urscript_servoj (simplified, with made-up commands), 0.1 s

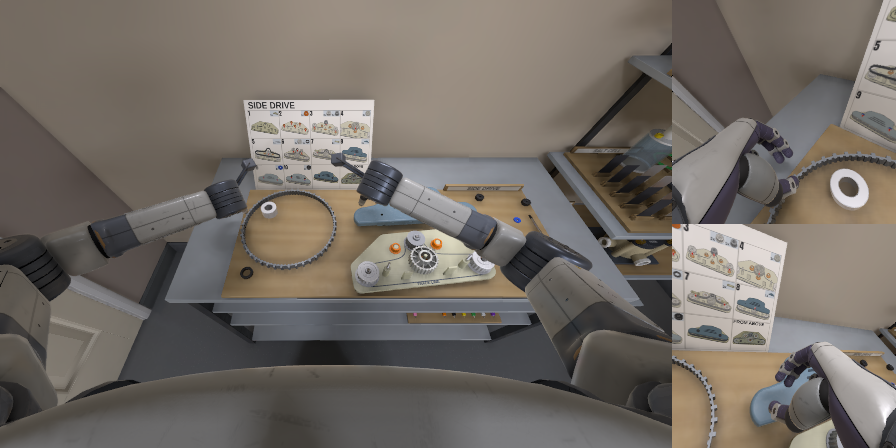R joints 50 27 -64 103 17 -90 96, 593 -85 149, 15 21 -97, 86 -51 3, 26, tips 15 26 124, 23 67 125, 6 68 125, -10 40 66, -22 39 59. L joints 56 49 -79 100 23 -81 128, 598 295 93, 30 -15 -94, -46 -89 -1, 24, tips 15 -27 125, 24 -67 125, 6 -67 125, -10 -40 66, -22 -39 59. Torso joints 754. Base. Head 0 54. Camera 123 0 675, 58 0 -81, 0 -100 0
right: servoj([0.8717, 0.4691, -1.1254, 1.7929, 0.2910, -1.5676, 1.6745])
right: rq_move(185)
right: set_thumb([0.015, 0.026, 0.124])
right: set_index([0.023, 0.067, 0.125])
right: set_middle([0.006, 0.068, 0.125])
right: set_ring([-0.010, 0.040, 0.066])
right: set_little([-0.022, 0.039, 0.059])
left: servoj([0.9706, 0.8585, -1.3859, 1.7411, 0.4018, -1.4105, 2.2365])
left: rq_move(190)
left: set_thumb([0.015, -0.027, 0.125])
left: set_index([0.024, -0.067, 0.125])
left: set_middle([0.006, -0.067, 0.125])
left: set_ring([-0.010, -0.040, 0.066])
left: set_little([-0.022, -0.039, 0.059])
set_torso([0.754])
set_base([0.000, 0.000, 0.0000])
set_head([-0.0009, 0.9506])

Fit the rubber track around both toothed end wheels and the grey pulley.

right: servoj([0.9069, 0.2930, -1.1357, 1.6129, 0.2299, -1.5939, 1.7735])
right: rq_move(186)
right: set_thumb([0.015, 0.026, 0.125])
right: set_middle([0.006, 0.067, 0.125])
right: set_ring([-0.010, 0.041, 0.065])
right: set_little([-0.021, 0.039, 0.059])
left: servoj([0.9597, 0.8515, -1.3898, 1.7256, 0.3903, -1.3962, 2.2422])
left: rq_move(185)
left: set_thumb([0.015, -0.026, 0.125])
left: set_index([0.024, -0.067, 0.126])
left: set_middle([0.006, -0.068, 0.126])
left: set_ring([-0.010, -0.041, 0.066])
left: set_little([-0.021, -0.039, 0.059])
set_head([-0.0027, 0.9503])
